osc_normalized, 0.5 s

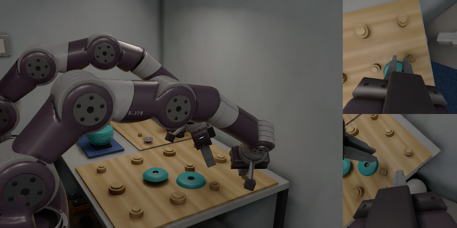R 651 -89 93, 33 56 -76, 87 -50 1, 0. L 621 27 80, 34 -17 -93, -42 -91 1, 18. Base. Camera 22 -744 579, 48 81 -33, 86 -51 1

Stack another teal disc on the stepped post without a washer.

[-0.080, 0.559, -0.119, -0.002, 0.006, 0.268, 1.00, -0.423, 0.231, -0.086, 0.229, 0.382, -0.178, -0.76, 0.000, 0.000, 0.000]
